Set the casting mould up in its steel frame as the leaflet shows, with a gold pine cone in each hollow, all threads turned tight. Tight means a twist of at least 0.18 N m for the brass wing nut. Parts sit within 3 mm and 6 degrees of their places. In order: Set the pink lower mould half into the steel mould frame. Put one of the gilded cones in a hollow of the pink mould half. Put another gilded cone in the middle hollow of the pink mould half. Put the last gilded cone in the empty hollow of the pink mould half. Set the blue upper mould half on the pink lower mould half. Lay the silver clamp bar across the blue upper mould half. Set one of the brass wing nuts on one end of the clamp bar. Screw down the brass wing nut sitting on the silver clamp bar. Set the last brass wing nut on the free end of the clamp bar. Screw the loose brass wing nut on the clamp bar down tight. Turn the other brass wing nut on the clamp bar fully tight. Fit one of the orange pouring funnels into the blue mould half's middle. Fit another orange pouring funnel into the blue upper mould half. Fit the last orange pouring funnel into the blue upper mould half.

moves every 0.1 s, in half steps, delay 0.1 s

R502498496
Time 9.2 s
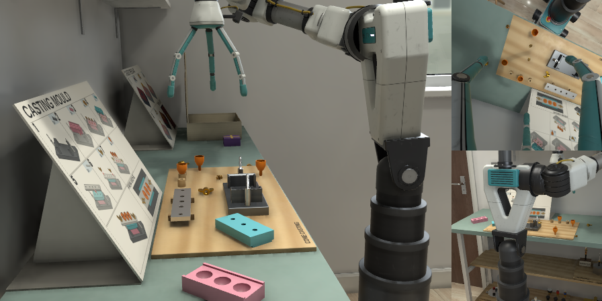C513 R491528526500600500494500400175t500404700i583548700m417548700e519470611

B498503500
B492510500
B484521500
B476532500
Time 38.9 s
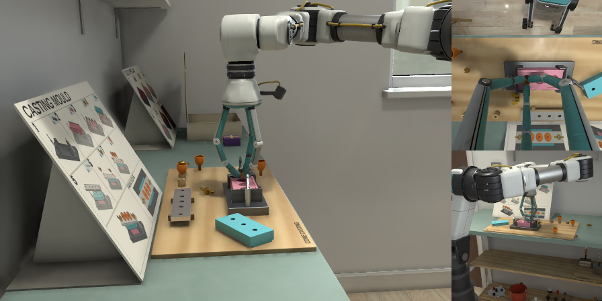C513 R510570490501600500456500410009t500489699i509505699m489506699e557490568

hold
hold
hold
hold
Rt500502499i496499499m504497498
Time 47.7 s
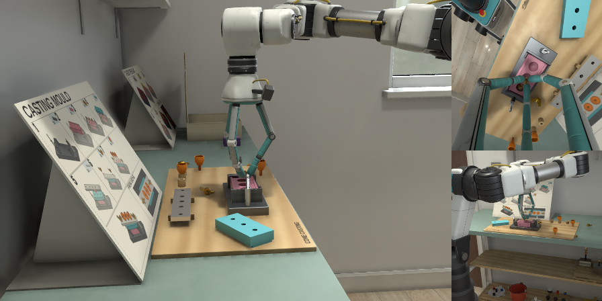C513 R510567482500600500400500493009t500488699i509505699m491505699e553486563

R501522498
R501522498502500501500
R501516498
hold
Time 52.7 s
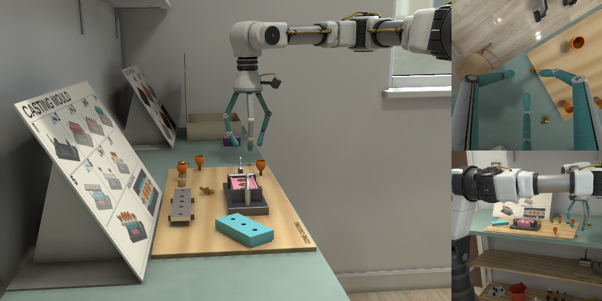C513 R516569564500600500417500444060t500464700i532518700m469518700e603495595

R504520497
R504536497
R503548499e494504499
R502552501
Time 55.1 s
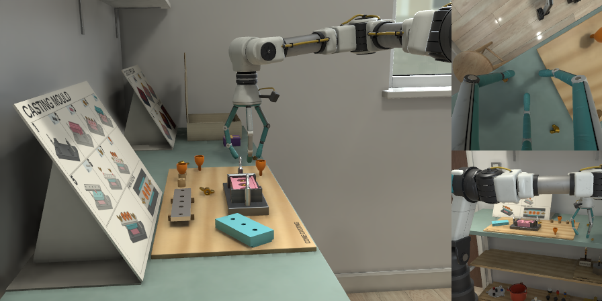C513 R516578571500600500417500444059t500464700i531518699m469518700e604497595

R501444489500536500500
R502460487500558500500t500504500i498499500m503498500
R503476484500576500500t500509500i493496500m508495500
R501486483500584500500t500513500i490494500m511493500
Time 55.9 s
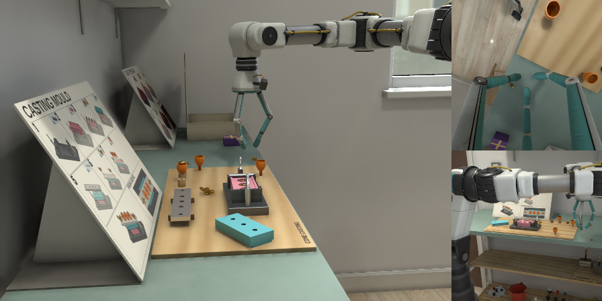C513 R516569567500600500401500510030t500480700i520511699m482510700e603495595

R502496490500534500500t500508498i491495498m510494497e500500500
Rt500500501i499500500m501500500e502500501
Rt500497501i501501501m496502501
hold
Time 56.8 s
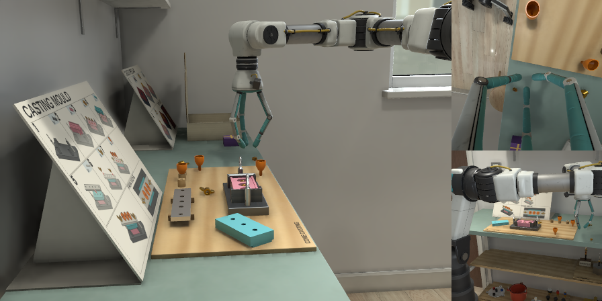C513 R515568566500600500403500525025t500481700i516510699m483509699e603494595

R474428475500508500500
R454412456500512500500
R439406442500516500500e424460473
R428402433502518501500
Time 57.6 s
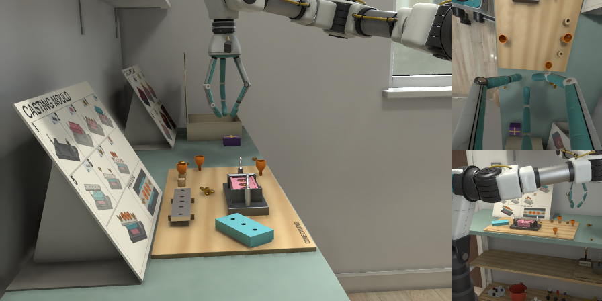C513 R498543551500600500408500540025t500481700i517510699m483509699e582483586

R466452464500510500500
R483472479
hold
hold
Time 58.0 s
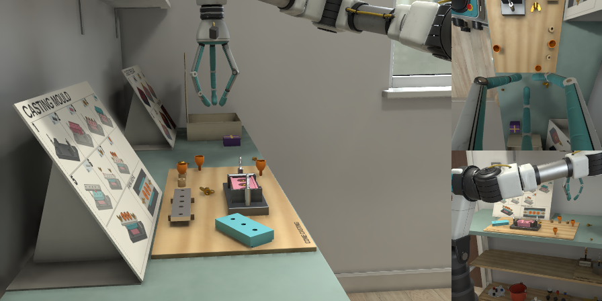C513 R494537547500600500410500544025t500481700i517510699m483509699e577481583

R501496498
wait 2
R507504503
R514512513
R528528531
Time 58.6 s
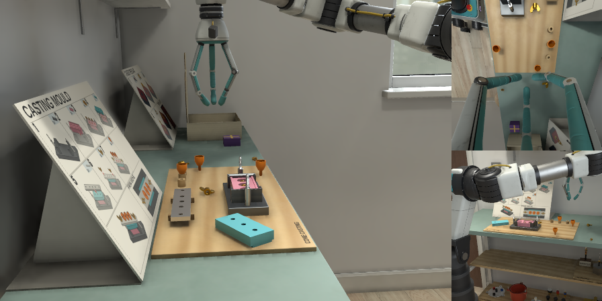C513 R493537547500600500410500544025t500481700i517510699m483509699e576480583

R541544548
R555560566e569532541
R564570579
R570576586
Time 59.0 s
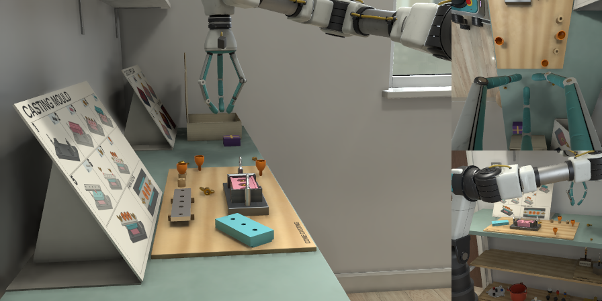C513 R499544555500600500410500544025t500481700i517510699m483509699e583484587

R572580587
R573580590
R572580587
R568574581
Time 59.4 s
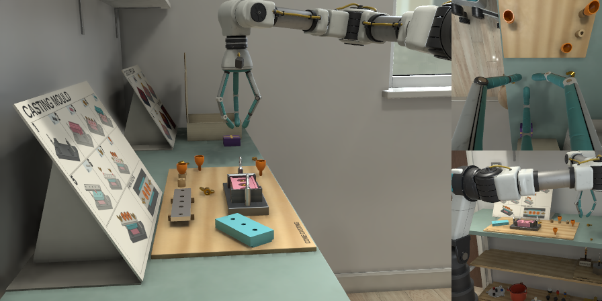C513 R510557569500600500410500544025t500481700i516510699m483509699e597490593

R561566573
R549550556
R535534539
R521518521
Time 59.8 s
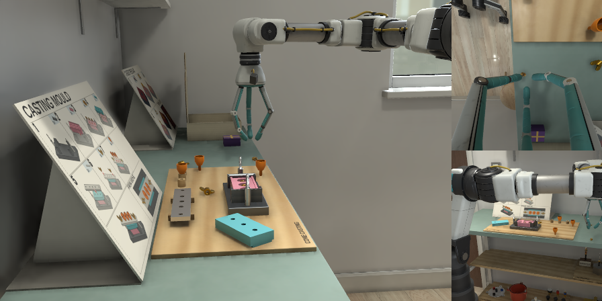C513 R519567580500600500410500544025t500481700i516510699m483509699e609495596

hold
hold
hold
hold
R502508496500510500500
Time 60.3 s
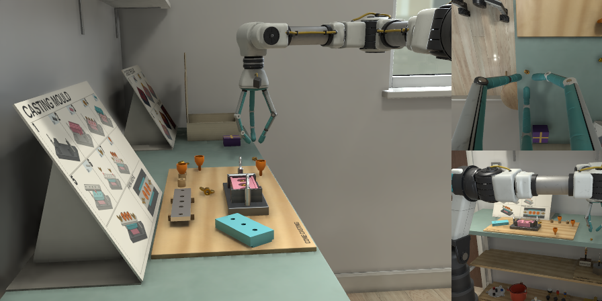C513 R521569582500600500410500544025t500481700i516510699m483509699e612496597

R503520495500522500500
R502534492500536500500
R502542492500544500500
R502548492500544500500
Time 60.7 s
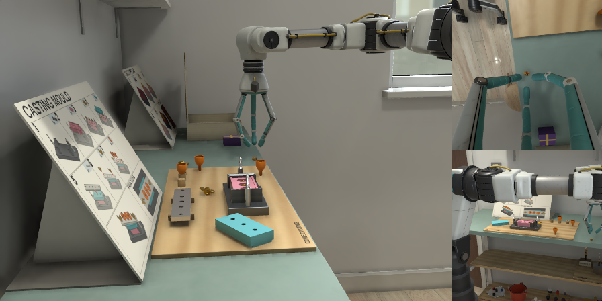C513 R521573582500600500416500554025t500481700i516510699m483509699e612496597

R503550495501536503500
R503544495501524503500
R504536497
R502522496500506500500
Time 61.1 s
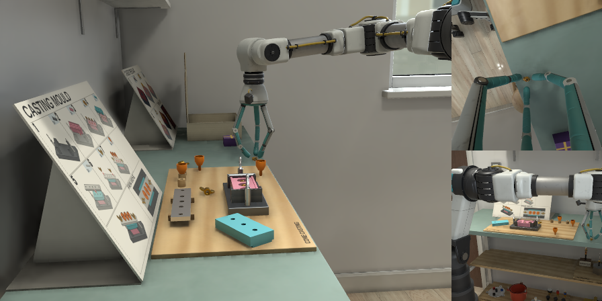C513 R521581581500600500428500569025t500481700i517510699m483509699e611498597

hold
hold
Rt500503500i498499500m503499500
Rt500505500i496498500m504498500
Rt500505500m504498500
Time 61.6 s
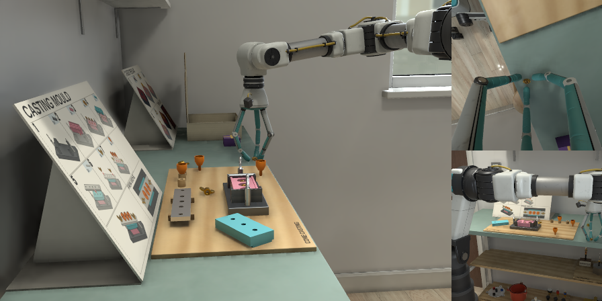C513 R521583581500600500429500570023t500483700i516509699m485509699e611498597

Rt500505500i496497500m504498500
Rt500505500i496497500m504498500
Rt500505500m504498500
Rt500505500i496498500m501500500
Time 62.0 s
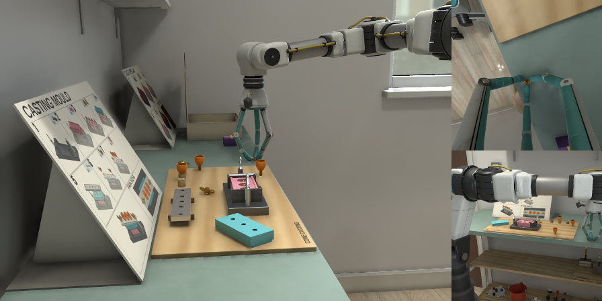C513 R521583581500600500429500570012t500488700i511506699m489507699e611498597

Rt500503498i496498498m505497498
Rt500506497i491495496m510494496
Rt500508496i488494495m514492494
hold
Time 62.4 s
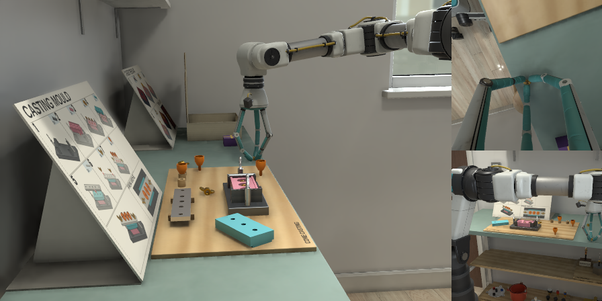C513 R521583581500600500429500570009t500491699i510505699m489506699e611498597

Rm512493496
Rt500507498
Ri489496496
hold
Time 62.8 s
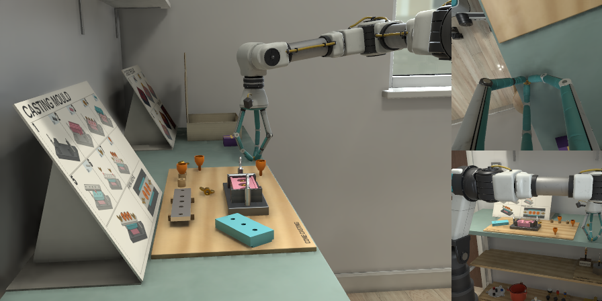C513 R521583581500600500429500570008t500492698i509505699m489506699e611498597

hold
R503486499
R502470496500498500500
R501446483500492500500t500506498i488496496m514492495
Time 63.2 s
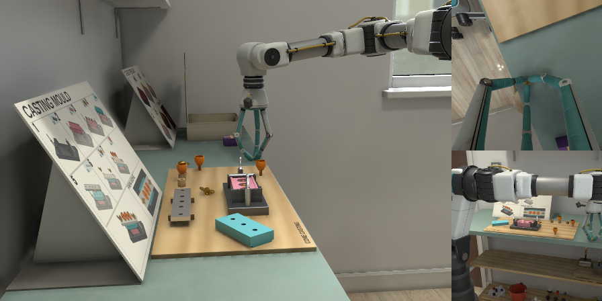C513 R521583581500600500429500570008t500492698i509505699m489506699e611498597

R498430462500484500500
R495432427500466500500
R493442393500448500500i488497496m513494495e467482495
R491454370500434500500e451480490
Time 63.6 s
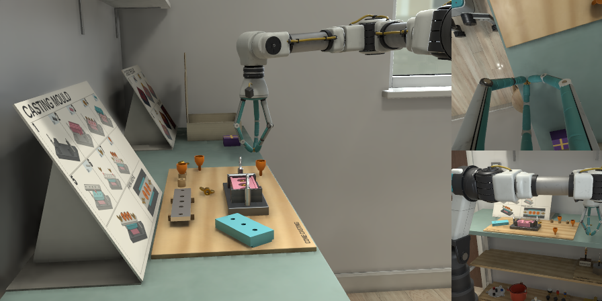C513 R520573575500600500422500562007t500492698i509505699m489506699e609496596

R489462355500426500500e440476487
R489464351500424500500
R489466349500424500500
R489466349500424500500
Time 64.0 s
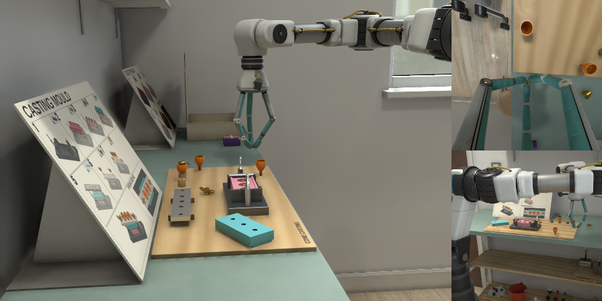C513 R518567553500600500404499528007t500492698i509505699m489506699e599493594

R489466349500424500500m514494495
R489466349498424499500
R488466348498422499500t500504499m515495494
R488466348498424499500e402470445
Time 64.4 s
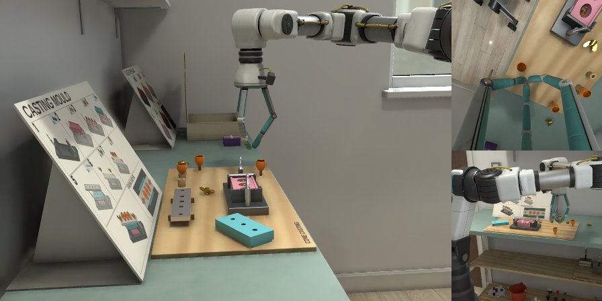C513 R516563533499600501400499492007t500493698i509505699m489505699e588490590

R489466346500424500500e399470437
R489466346500424500500e399468428
R490468347500424500500e402470423
R489466349498424499500
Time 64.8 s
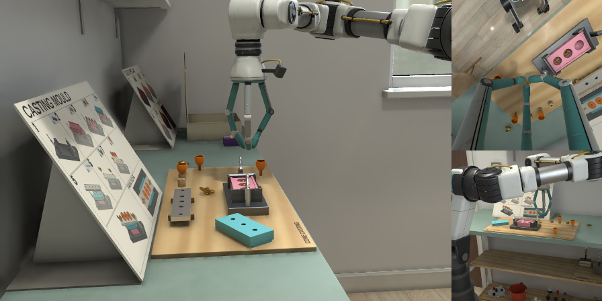C513 R514557506500600501414500448008t500492699i509505699m489506699e567484577

R490470352498424499500
R490484362498426499500
R492506377500432500500
R494542409500452500500
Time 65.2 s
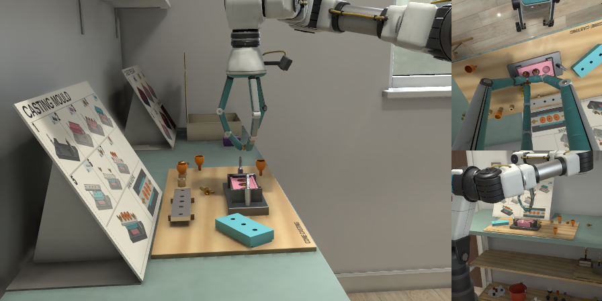C513 R512554487500600500438500421008t500491699i509505699m489507699e556481566

R498568439e464534463
R501572470e483534485
R502560486i488498496m514493494
R503536495
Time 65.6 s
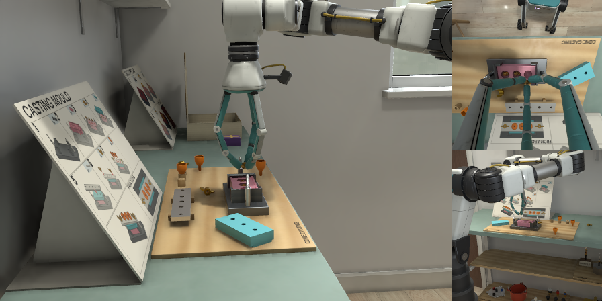C513 R511563475500600501456501410008t500491699i509505699m489507699e548486557

hold
hold
R501500498499500502500
hold
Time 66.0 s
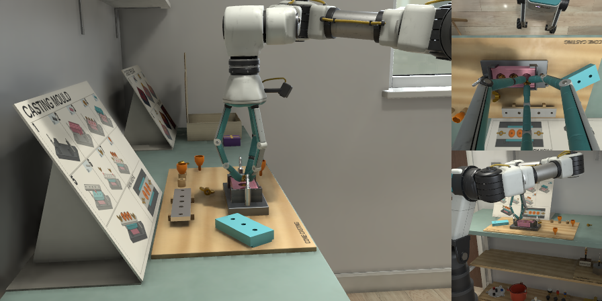C513 R511567474500600500456500410008t500491699i508506699m489507699e548487558

hold
R504506500
R506514501
R506522501
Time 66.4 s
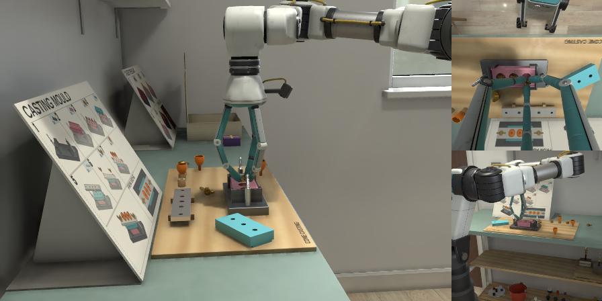C513 R511567474500600500456500410008t500491699i508506699m489507699e548488558

R504522500
R503516499
hold
hold
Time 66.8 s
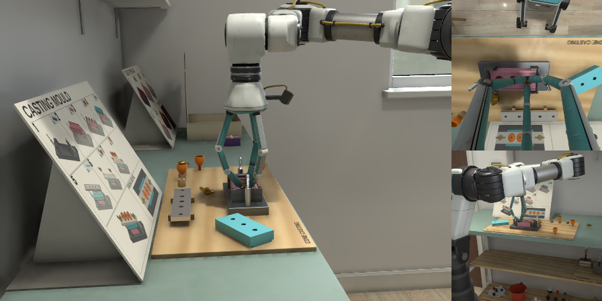C513 R511571475500600500456500410008t500491699i508506699m489507699e548489558

hold
hold
Rt500502499i495499498m508497497
Rt500499500i500500501m500500501
Ri501500500m499500500
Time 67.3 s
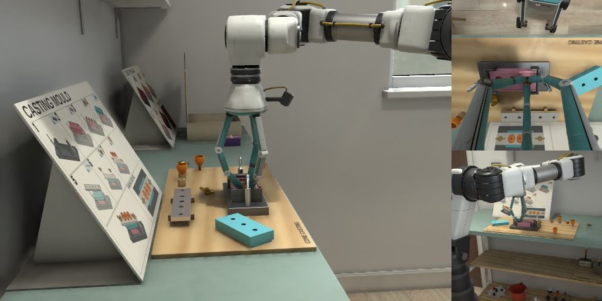C513 R511571475500600500456500410009t500491699i509506699m489507699e548489558

Rt500499500i501501500m499501500
Rt500498500i501501499m498501499
Rt500497500i502502500
Rt500497500
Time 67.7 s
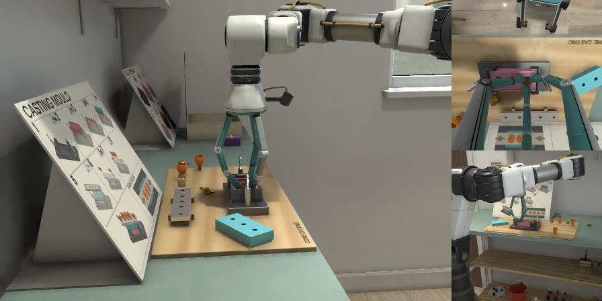C513 R511571475500600500456500410014t500489699i511507699m486508699e548489558

Rt500497500
Rt500497500i502500500m500499500
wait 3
R504488497
R504472497
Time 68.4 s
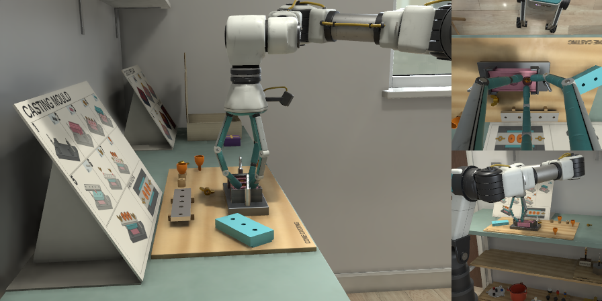C513 R511571475500600500456500410019t500484699i513508699m486508699e548489558

R501444498
R502418496
R501402489t500500501
R499402479501502498500t500496501i504502501m497502501e497450483
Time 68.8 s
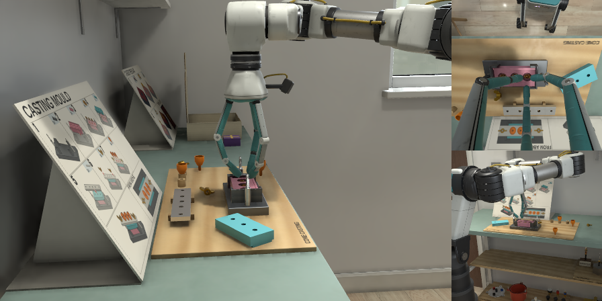C513 R511563475499600500456500410019t500484699i513508699m486508699e549486558

R496430456501514498500t500490500i509505500m492505500e485456466
R494466433501528498500t500486500i513507500m488508500
R493508408500540500500t500484500i514508500m486509500
R490538391500548500500t500484500i515508500m485509500
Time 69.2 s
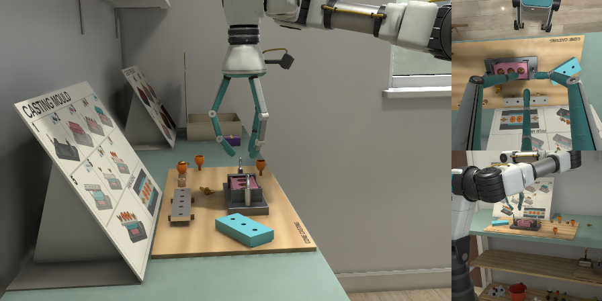C513 R510553466500600500446500416049t500469700i527515699m474516699e545479551

R486558380500550500500t500485500i514508500m486508500
R486566376500550500500m491505500
R488566381500548500500e455528399
R491560392499544502500i501501500
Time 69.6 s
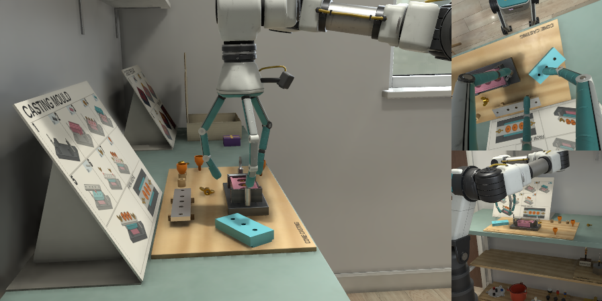C513 R508563448501600501426501433079t500454700i540523699m460523699e536483534

R493544417499534502500
R497532441499524502500
R498518466
hold
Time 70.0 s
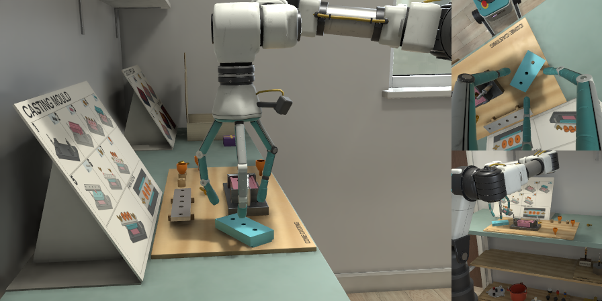C513 R507569438501600501417501445079t500454700i540523699m460523699e533485525

hold
hold
hold
R501508498500498500500
R500520496500496500500
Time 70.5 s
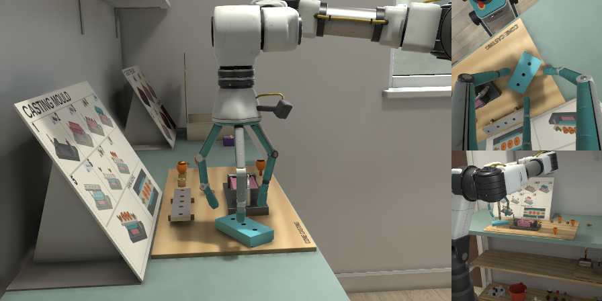C513 R506570437500600500416500446079t500454700i540523699m460523699e532486524

R500538496500494500500
R500550496499492502500
R502548496
R502536496
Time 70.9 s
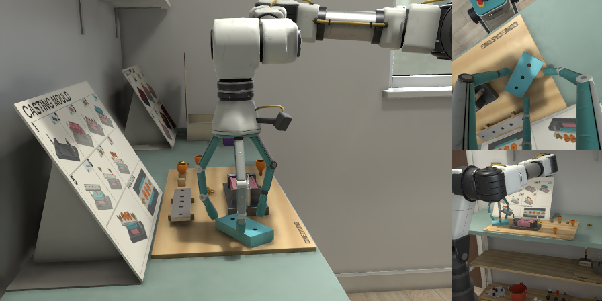C513 R506575436500600500417500444079t500454700i540523699m460523699e532489523

R502522496
hold
hold
Rt500503500i498499500m502498500
